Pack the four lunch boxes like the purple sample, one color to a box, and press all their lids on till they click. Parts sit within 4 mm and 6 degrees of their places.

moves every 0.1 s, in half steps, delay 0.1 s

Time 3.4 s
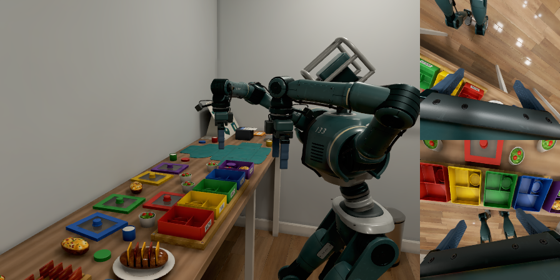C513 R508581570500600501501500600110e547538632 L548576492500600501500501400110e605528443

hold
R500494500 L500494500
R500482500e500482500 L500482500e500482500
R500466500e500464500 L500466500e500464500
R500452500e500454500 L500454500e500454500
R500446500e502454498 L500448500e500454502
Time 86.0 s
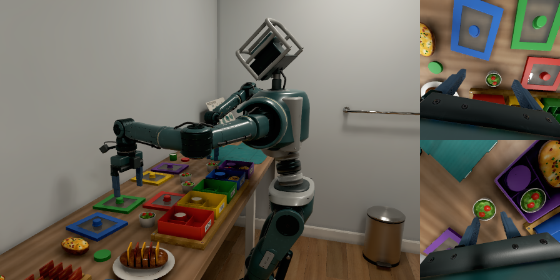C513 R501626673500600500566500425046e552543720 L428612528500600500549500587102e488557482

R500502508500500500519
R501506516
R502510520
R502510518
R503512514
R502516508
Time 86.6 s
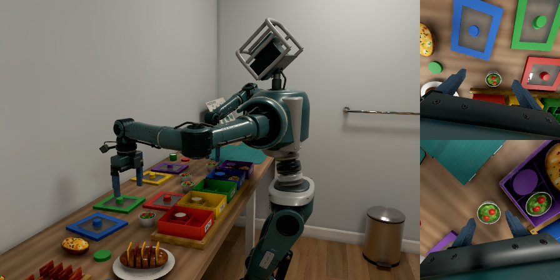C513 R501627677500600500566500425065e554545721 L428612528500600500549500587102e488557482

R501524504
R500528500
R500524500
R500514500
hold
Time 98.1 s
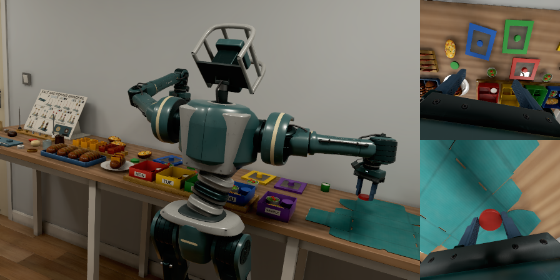C513 R672624587500600501447499585048e641557522 L463579708500600500583500444102e420549651

R546494372500536500500
R542502379498532499500
R536508394498528499500e470532446
R527512421498522501500
R517514451500516500500
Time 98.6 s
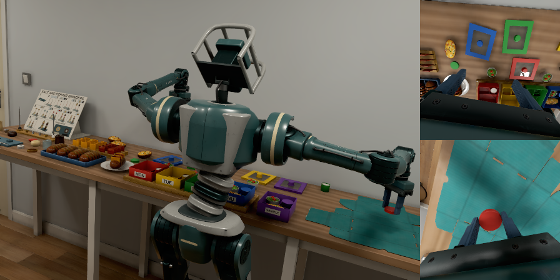C513 R682624555500600501474500597048e633567501 L463579708500600500583500444102e420549651

R509510474
R504504491
R501500498
hold
R500500500500502500500
hold
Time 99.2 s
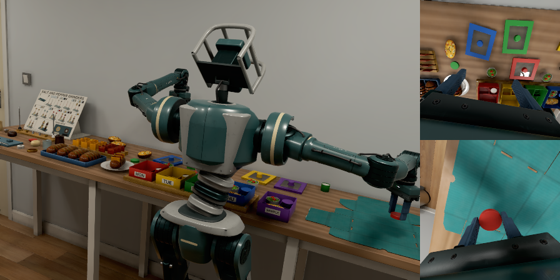C513 R684625550500600500479500598048e630568498 L463579708500600500583500444102e420549651

R500500500500500500500
hold
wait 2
B499502500
B498505500
B498508500
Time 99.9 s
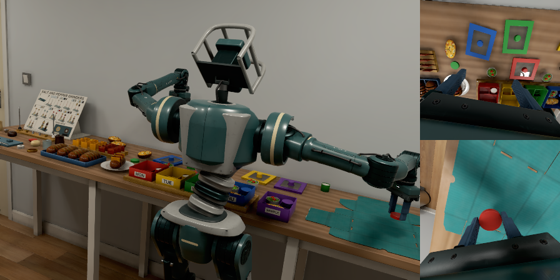C513 R683625550500600500479500598048e630568498 L462579708500600500583500444102e420549651

B497511500
B497513500
B496515500
B495518500
B494520500
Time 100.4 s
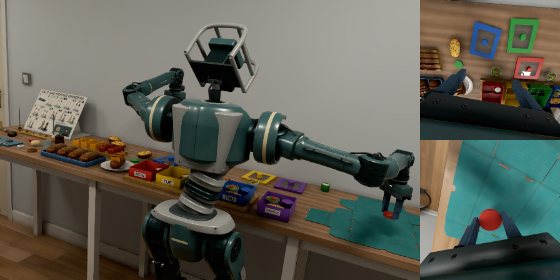C513 R676625551500600500479500598048e624568499 L455579709500600500583500444102e414549652

B493523500
B493525500
B493526500
B492528500
B491530499
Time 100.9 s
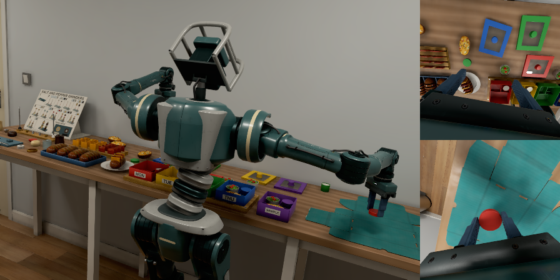C513 R663625553500600500479500598048e611568500 L442579711500600500583500444102e401549654

B491532499
B491534500
B490535500
B490536500
R500500500 B489537500
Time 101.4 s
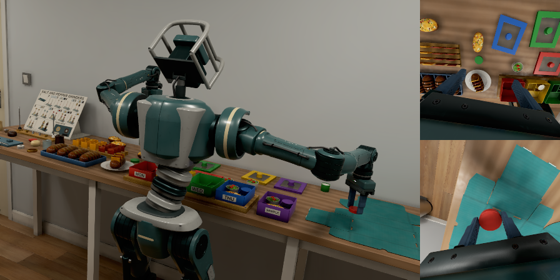C513 R644625556500600500479500598048e593568503 L423579714500600500582500443102e383549656

B489538500
B489538500
B489540500
B489540499
B488540499
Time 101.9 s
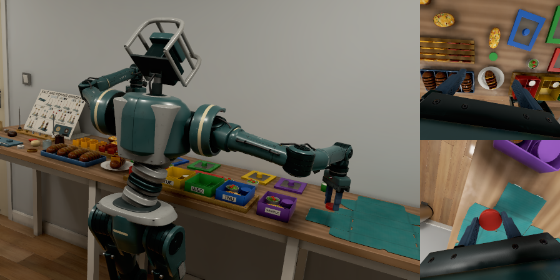C513 R623625559500600500479500598048e571568506 L402579717500600500582500443102e361549659

B488540500
B489540500
B489540500
B489539500
B489538500
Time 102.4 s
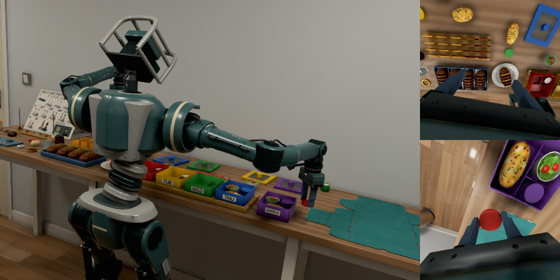C513 R600625562500600500480500598048e549568509 L379579720500600500582500443102e339549663

B489538500
B489537500
B490535500
B491534499
B491533499
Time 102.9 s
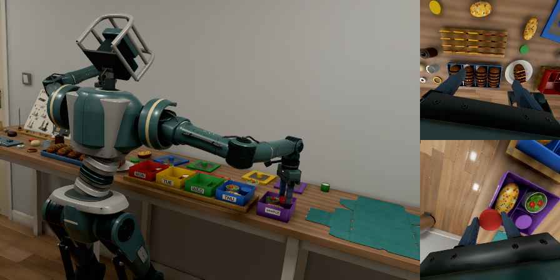C513 R579625565500600500480500598048e528568512 L359579723500600500582500443102e318549666

B491531500
B491530500
B492528500
B493525500
B494523500
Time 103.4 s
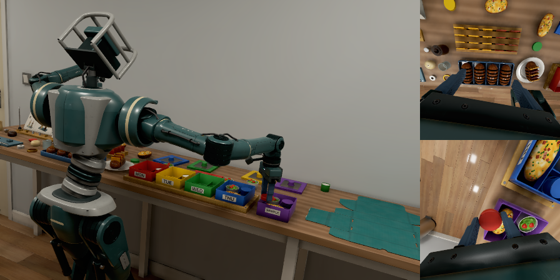C513 R564625567500600500480500598048e510568514 L344579725500600500582500443102e301549668

B494522500
B494519500
B495516500
B496514500
B497512500
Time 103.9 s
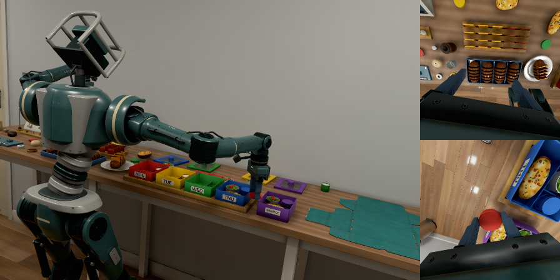C513 R552625569500600500480500598048e499568516 L331579727500600500582500443102e289549670

B497509500
B498507500
B499504500
hold
B500502500
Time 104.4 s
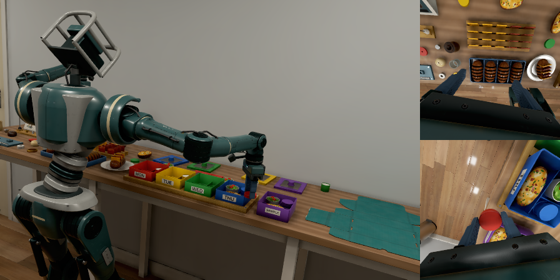C513 R548625569500600500480500598048e494568517 L327579728500600500582500443102e284549671

B500506500
B500510500
B500514500
B501518500
B501521500
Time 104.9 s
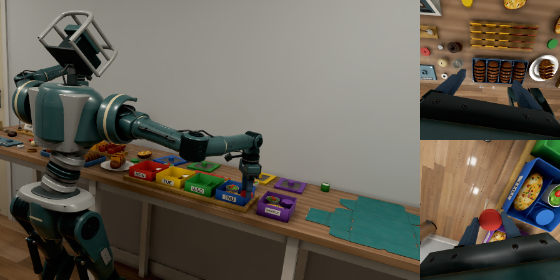C513 R543625571500600500480500598048e491568518 L323579729500600500582500443102e281549672

B500524500
B500527500
B501530500
B501533500
B501535500
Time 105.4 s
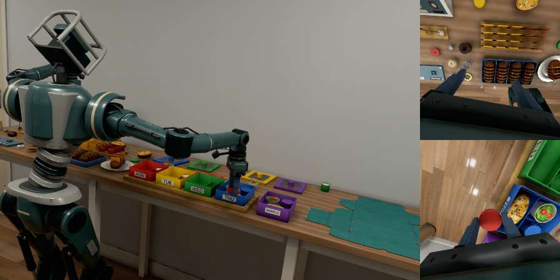C513 R530625577500600500480500598048e479568524 L310579736500600500582500443102e269549678

B501536500
B501537499
B500538499
B500538500
B501538501
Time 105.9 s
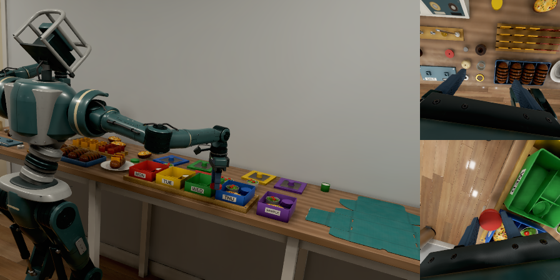C513 R512625586500600500480500598048e461568532 L292579744500600500582500443102e251549687

B501538500
B501537500
B501536500
B501535500
B500533500
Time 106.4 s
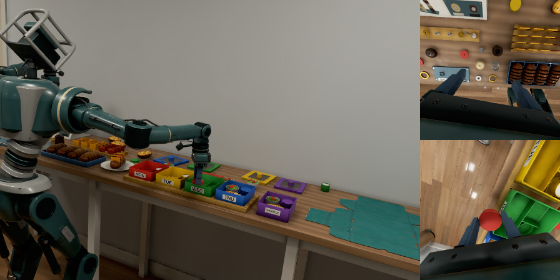C513 R494625595500600500480500598048e442568541 L274579753500600500582500443102e232549696

B500531500
B501528500
B501525500
B501521500
B500518500
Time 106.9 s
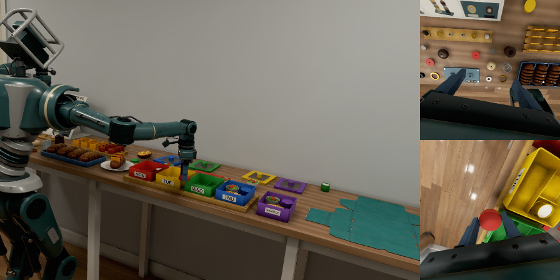C513 R480625602500600500480500598048e428568548 L260579760500600500582500443102e218549703

B500515500
B500511500
B500507500
hold
B502503500
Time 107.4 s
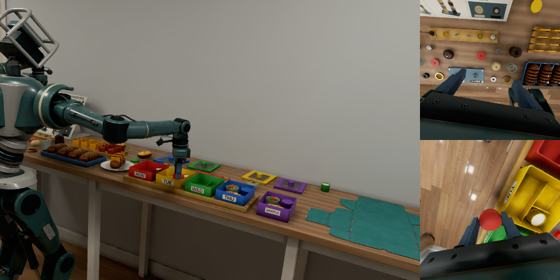C513 R474625604500600500480500598048e421568551 L254579763500600500582500443102e211549706

B506507500
B512513500
B517519500
B521524500
B524528500
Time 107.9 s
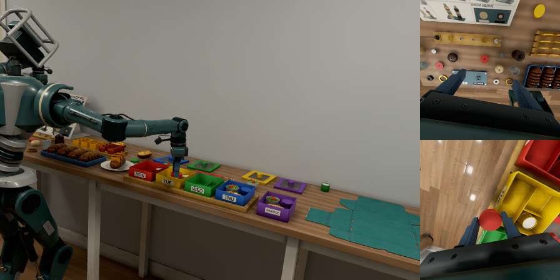C513 R471625612500600500480500598048e418568558 L251579770500600500582500443102e208549712

B527532500
B529534500
B530536500
B531536500
B531535500
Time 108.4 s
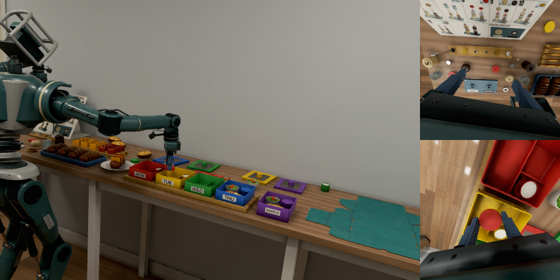C513 R461625633500600500480500598048e408568578 L241579791500600500582500443102e199549732

B529533500
B527531500
B524528500
B520524500
B516519500
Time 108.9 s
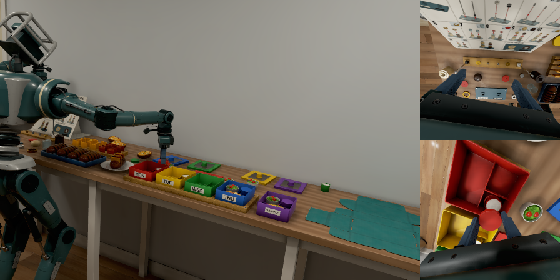C513 R451625654500600500480500598048e399568599 L231579812500600500582500443102e189549754

B512514500
B507508500
hold
hold
hold
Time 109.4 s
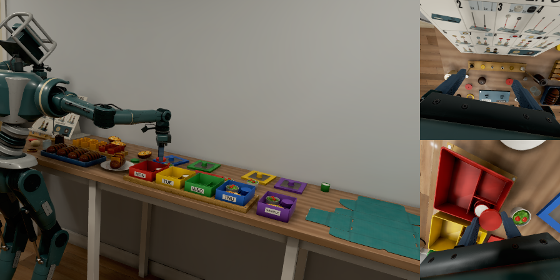C513 R448625660500600500480500598048e395568607 L228579818500600500582500443102e185549761

hold
hold
hold
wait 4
R499500502
hold
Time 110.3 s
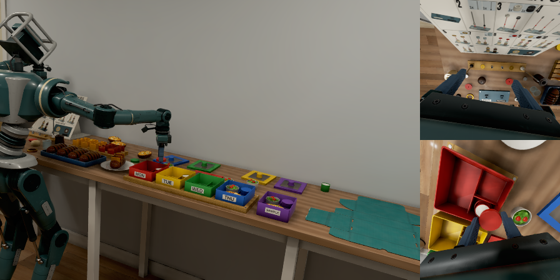C513 R448625660500600500480500598048e395568607 L228579818500600500582500443102e185549761

hold
hold
R497506484
R496512472500502500500
R496518472
